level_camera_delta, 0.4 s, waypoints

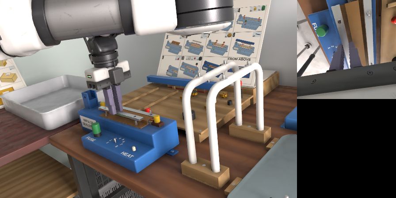R -130 258 694, 0 100 0, 71 0 71, 13. Base. Camera 328, -5 33 94, 99 15 0

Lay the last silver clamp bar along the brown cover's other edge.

R500510500500500500494 B500500500
